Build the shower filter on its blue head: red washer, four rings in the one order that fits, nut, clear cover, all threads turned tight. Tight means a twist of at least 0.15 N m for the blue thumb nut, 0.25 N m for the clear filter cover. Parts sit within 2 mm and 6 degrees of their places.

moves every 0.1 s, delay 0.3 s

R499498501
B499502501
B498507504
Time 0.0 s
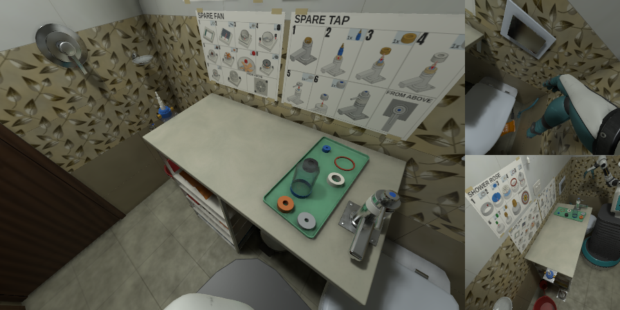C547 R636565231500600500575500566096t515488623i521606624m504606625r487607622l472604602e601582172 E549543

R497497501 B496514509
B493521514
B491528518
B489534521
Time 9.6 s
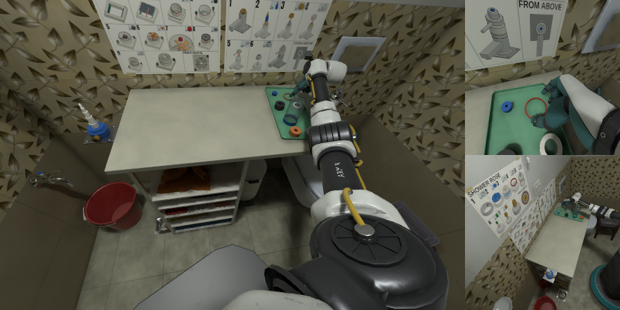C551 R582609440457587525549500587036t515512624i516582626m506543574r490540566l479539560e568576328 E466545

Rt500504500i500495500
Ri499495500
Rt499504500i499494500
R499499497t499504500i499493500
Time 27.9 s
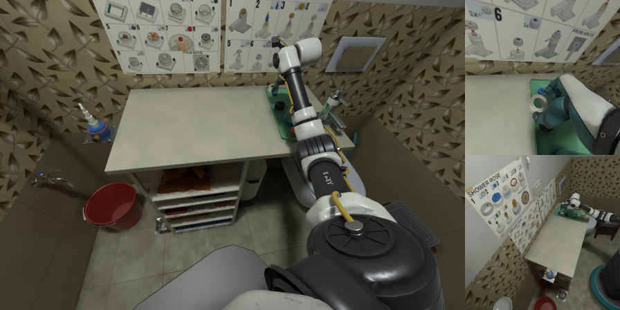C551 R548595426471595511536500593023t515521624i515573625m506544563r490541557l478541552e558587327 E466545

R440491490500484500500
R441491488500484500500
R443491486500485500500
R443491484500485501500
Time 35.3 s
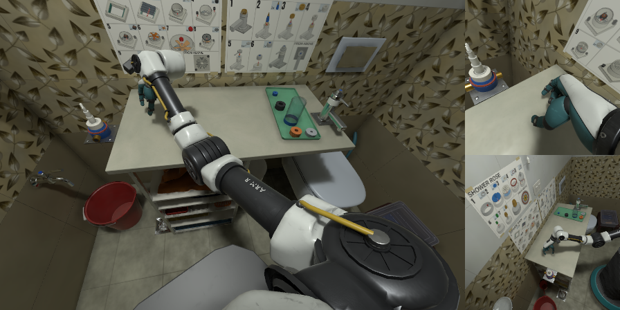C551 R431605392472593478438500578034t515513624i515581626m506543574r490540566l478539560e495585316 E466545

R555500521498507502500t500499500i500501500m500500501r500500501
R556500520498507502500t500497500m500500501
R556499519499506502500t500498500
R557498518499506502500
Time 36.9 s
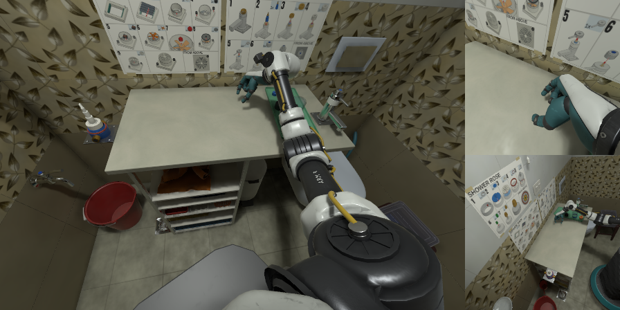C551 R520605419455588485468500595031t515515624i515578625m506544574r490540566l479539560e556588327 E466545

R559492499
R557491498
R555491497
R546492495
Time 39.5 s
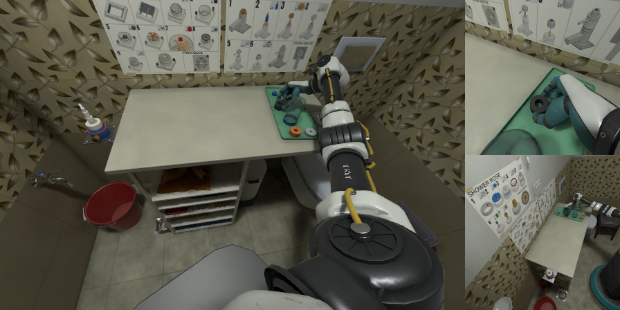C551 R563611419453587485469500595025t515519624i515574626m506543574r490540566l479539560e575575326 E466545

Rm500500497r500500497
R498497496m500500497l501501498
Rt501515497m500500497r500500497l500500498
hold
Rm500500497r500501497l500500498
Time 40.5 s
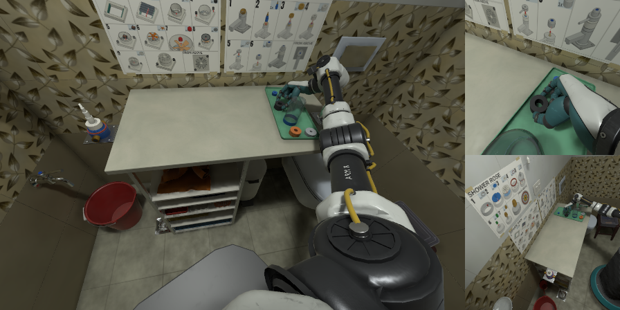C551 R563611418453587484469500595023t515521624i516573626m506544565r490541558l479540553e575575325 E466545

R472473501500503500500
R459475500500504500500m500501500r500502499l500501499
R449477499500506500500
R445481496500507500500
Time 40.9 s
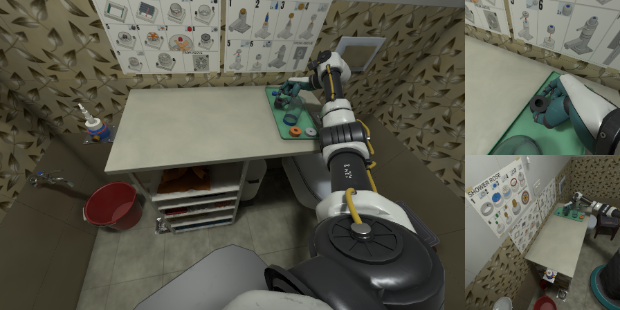C551 R560605419452587485470500595023t515521624i516573626m506544563r490542556l478541551e575576325 E466545

R443484494500507500500
R443485492500507501500
R443486490500508501500
R443487488500508500500
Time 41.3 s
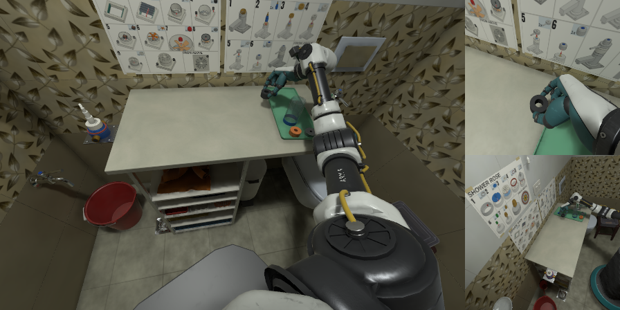C551 R539597419452587489478500598024t515521624i516573626m506545563r490543556l478542550e570583324 E466545

R443486487500508500500
R444486486500507500500
R444487485500507500500
R444487483500508500500
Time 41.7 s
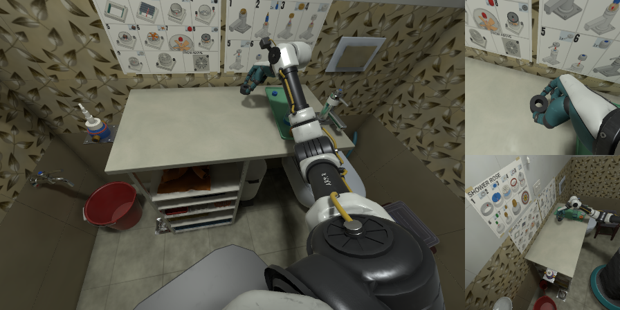C551 R519593416451587494487500599024t515521624i516573626m506545563r490543556l478542550e561589325 E466545

R444486482500508500500
R445486481501508500500
R446486480500507500500
R446486479500507500500
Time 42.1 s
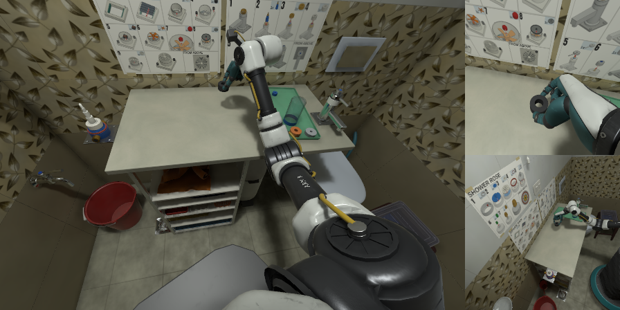C551 R494587410450587500500500600024t515521624i516573626m506545563r490543556l478542550e534596324 E466545

R446485478500507500500
R446486478500507500500
R448486478500506500500
R455488482500505499500
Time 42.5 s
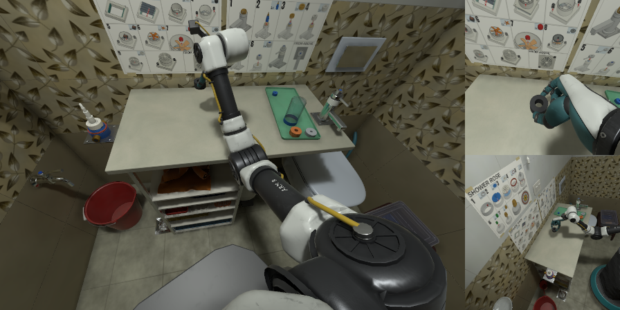C551 R475583404450586504509500600024t515521624i516573626m506545563r490543556l478542550e516596321 E466545

R464491488500504499500
R477494494t503515497
hold
hold
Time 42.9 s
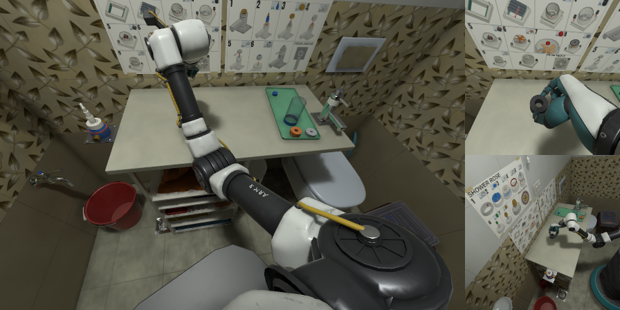C551 R455578396451587508517500598024t515521624i516573626m506545563r490543556l478542550e495591312 E466545

hold
hold
Rt500515497
hold
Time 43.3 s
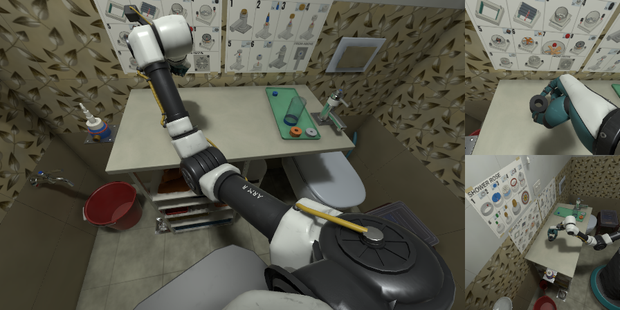C551 R449577395451587509519500598024t517520624i516573626m506545563r490543556l478542550e491589310 E466545

R500499500
hold
R500498500
hold
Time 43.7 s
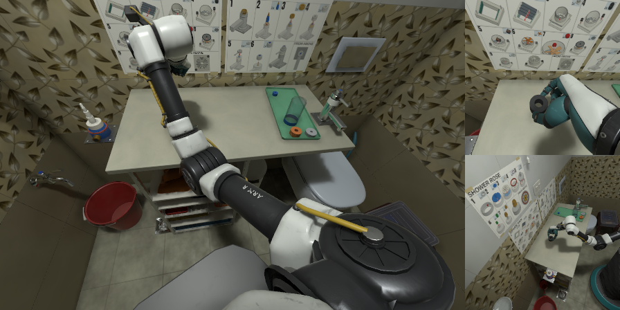C551 R449577395451587509519500598024t516521624i516573626m506545563r490543556l478542550e491589310 E466545

R500498499501501500500
hold
hold
B500507500
B499520501
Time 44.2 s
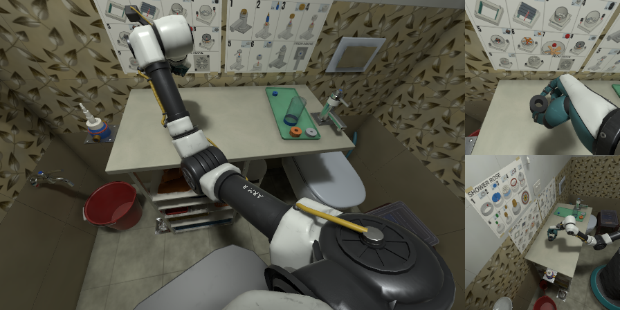C551 R449577395451587510520500598024t516521624i516573626m506545563r490543556l478542550e491589310 E466545

B498535502
B498547504
B498555504
R499498498500500500500 B498559504
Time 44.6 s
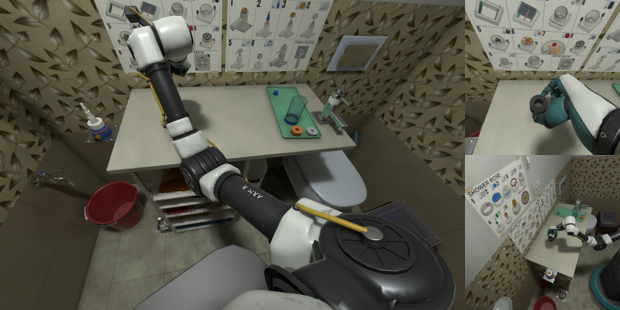C552 R448578395451587510520500598024t516521624i516573626m506545563r490543556l478542550e488589309 E466545

B498560504
B498557504
B498550503
B498541502
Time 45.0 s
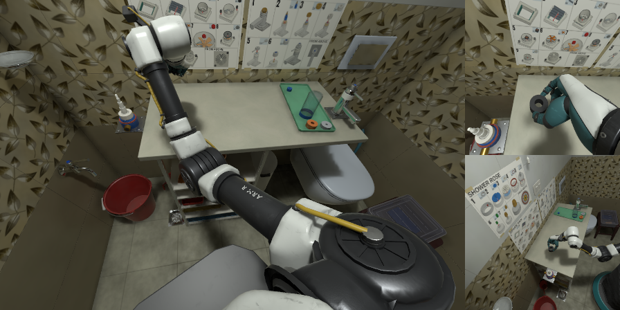C551 R448577395451587510520500598024t516521624i516573626m506545563r490543556l478542550e490589310 E466545

B498529502
B499513501
hold
hold
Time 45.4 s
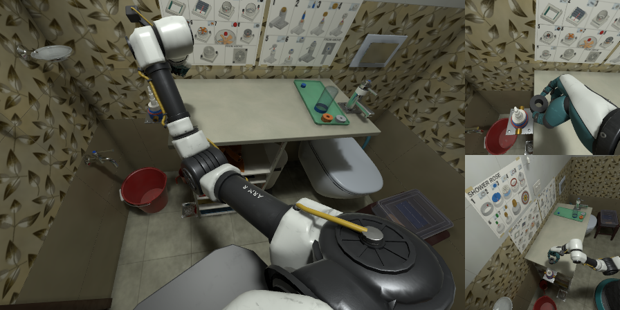C551 R449577396451587510520500598024t516521624i516573626m506545563r490543556l478542550e492589311 E466545

R501499500
hold
hold
hold
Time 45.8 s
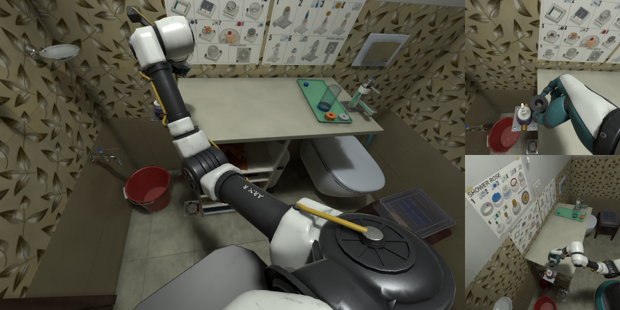C551 R449578396451587510520500598024t516521624i516573626m506545563r490543556l478542550e491589311 E466545

hold
hold
R490499500
R479500501
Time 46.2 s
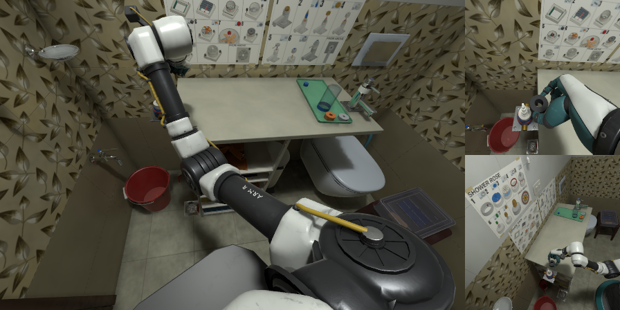C551 R449577395451587510520500598024t516521624i516573626m506545563r490543556l478542550e491589310 E466545

R472507502
R473516503
R483527502
R493532500
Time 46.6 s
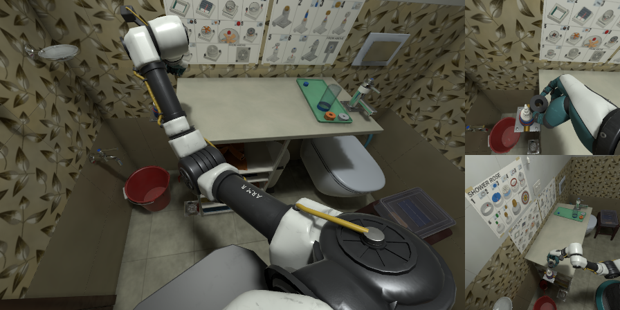C551 R443578396451587510520500598024t516521624i516573626m506545563r490543556l478542550e487586309 E466545

R500528499
R500519498
R500513498
R500512498
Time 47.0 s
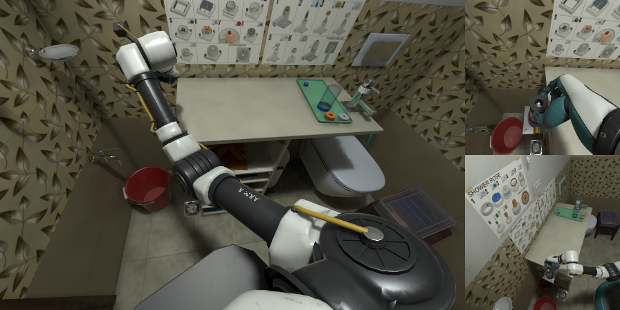C551 R438588397451587510520500598024t516521624i516573626m506545563r490543556l478542550e487589307 E466545

R500512499
R500511499
R500506499
hold
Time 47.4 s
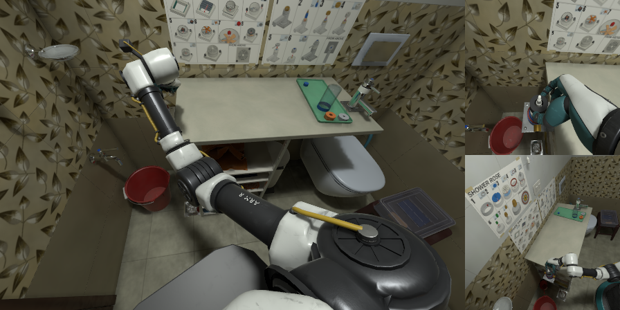C551 R438596397451587510520500598024t516521624i516573626m506545563r490543556l478542550e489594305 E466545

hold
hold
Rt500511498i500489497
R500498499t500504499i500496499
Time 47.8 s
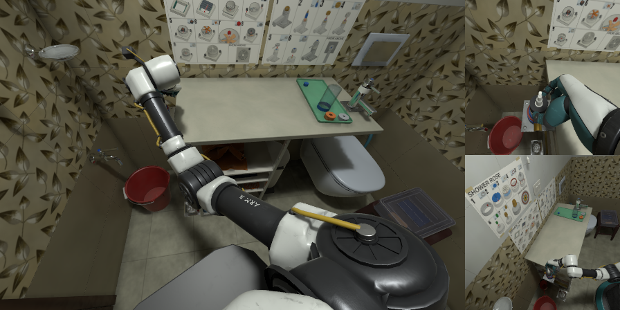C551 R438599397451587510520500598024t516520624i516573626m506545563r490543556l478542550e489595304 E466545

R500497499t500499500i500501500
Rt500497500i501503500
Rt500495500i501505500
R500497498t500494500i500507500m500499505r500498504l500499504
Rt499496500i499505500m500498507l500499503
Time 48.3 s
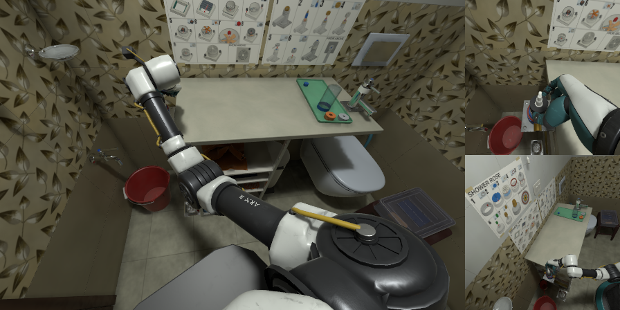C551 R438599397451587510520500598026t516519624i515574625m506545563r490543556l478542550e489595304 E466545

Rm500498507r500498507l501498506
Rm500500506l501499502
R504495498m500500504l500500502
R512489497500502500500m500500503r500500502l500500502
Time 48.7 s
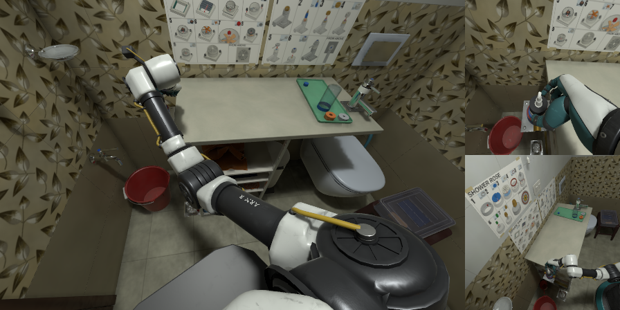C551 R438598397451587510520500598034t516513624i516580625m506544567r490542559l478541553e489595304 E466545

R523483498500505500500m500500502r500500502
R535479499500509500500r500500502
R544478502500511500500l500500502
R550479505500513500500r500499501
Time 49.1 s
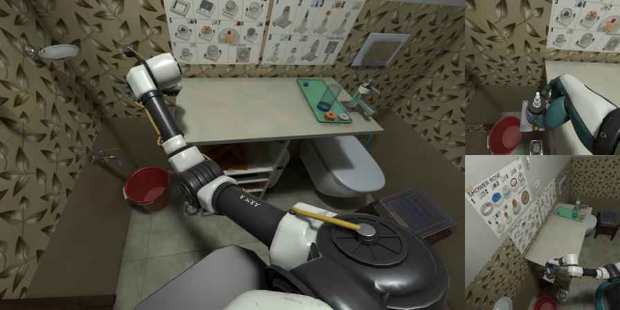C551 R440597397451587511521500598034t515513624i515580625m506543573r490541563l478540556e490595304 E466545

R553483507500514500500l501500501
R554487508500514500500
R555490509500515499500
R556492509499516499500l500499501
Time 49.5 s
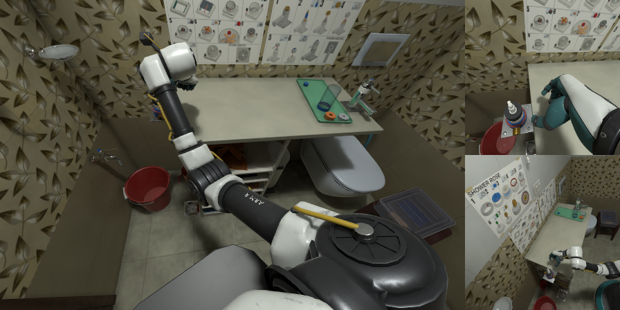C551 R459588399453586519537500593034t515513624i515580625m506543574r490540565l478540559e497598309 E466545

R555494509499516500500t500503500i500497500l500499500
R554496508500516500500t500508500i500492500m500500498r500501499l500500499
R555498507500517499500t500503500i500497500m499500500r500501500l501500500
R555500506500517499500t500499500i500501500m500500501r500500501
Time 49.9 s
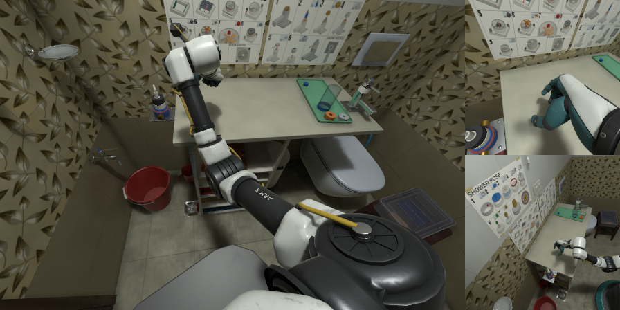C551 R479585403458587527554500584034t515513624i515580625m506543574r490540566l479539559e505599313 E466545

R555500506500517500500t500497500m500500501l500500501
R555502505500518500500
R555503503500518499500
R555504502500518499500
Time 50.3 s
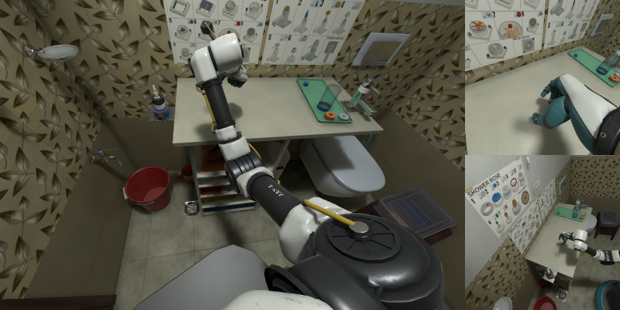C551 R502585407465587536572500569028t515517624i515576625m506543574r490541566l479539559e518600318 E466545

R555504501500518500500
R555505500500518500500
R556506499500519499500
R555506497500518499500
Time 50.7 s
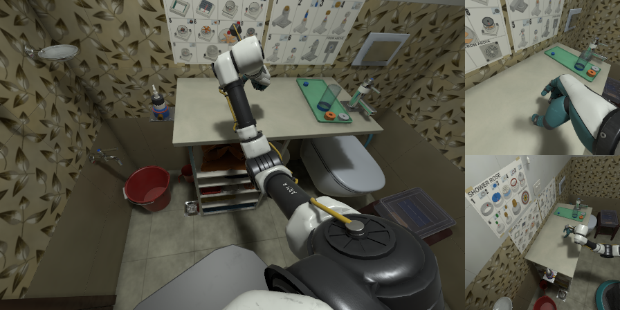C551 R528587409477587544589500546031t515515624i515578625m506544574r490540566l479539560e537601321 E466545

R555506496500518500500
R554507495500518500500
R554507494500518500500
R555507492500517499500
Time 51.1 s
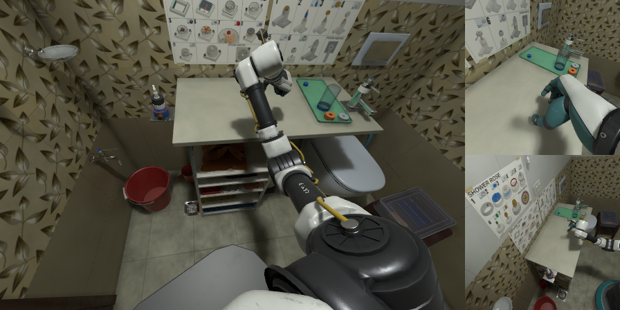C551 R551590410489587548597500522031t515515624i515578625m506544574r490540566l479539560e553599321 E466545

R555507491500517499500
R555508490500517500500
R554507489500516500500
R554507488500515500500
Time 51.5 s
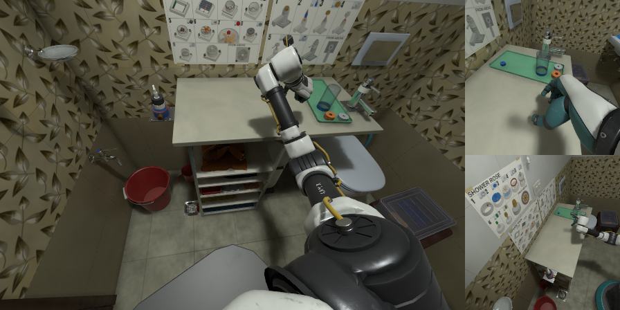C551 R571594408499587550600500501031t515515624i515578625m506544574r490540566l479539560e564597319 E466545

R553506488500515500500
R552505488500514500500
R545503490500512499500
R536501492500509499500
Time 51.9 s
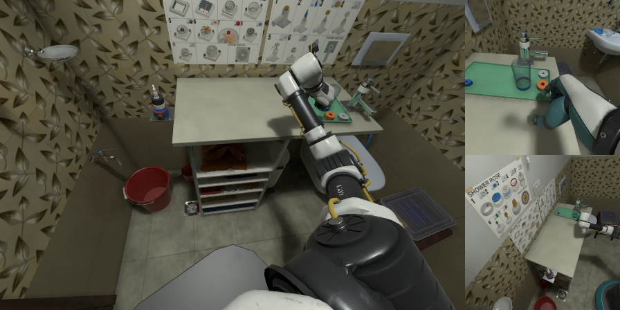C551 R596598404512587548597500476031t515515624i515578625m506544574r490540566l479539560e584588314 E466545

R522500494500505500500
hold
hold
R499498498
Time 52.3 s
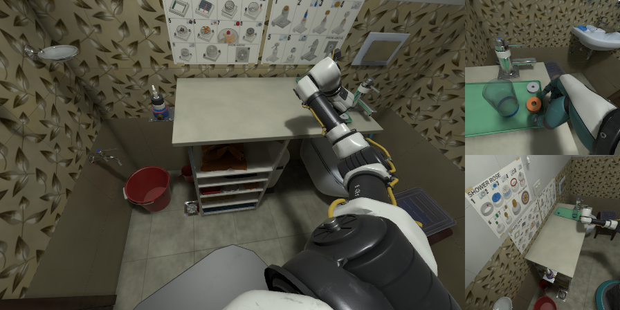C551 R612600401519587546592500462031t515515624i515578625m506544574r490540566l479539560e590583312 E466545

hold
R500499499
R500505500
R501511503
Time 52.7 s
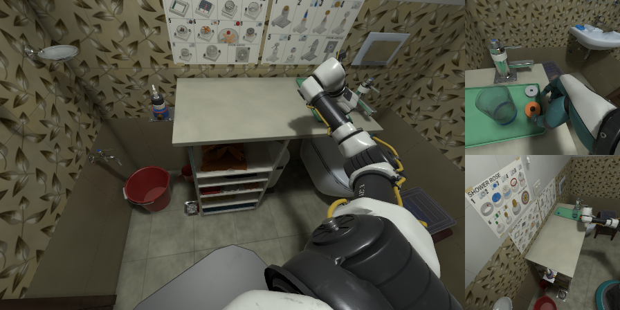C551 R615600400520587546592500460031t515515624i515578625m506544574r490540566l479539560e592581311 E466545

R502517505
R502520507
R502518506
R502513504t500506500i500495500
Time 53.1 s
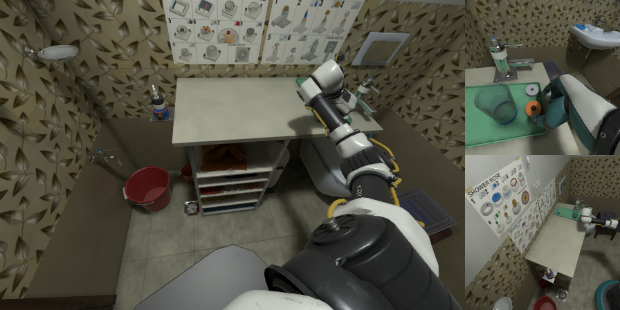C551 R615603401520587546592500460031t515515624i515578625m506544574r490540566l479539560e590583311 E466545

R501506501
R500502499i500495500
Rt500501500i500499500
Rt500505499i501494499m500500499r500500499l500500499
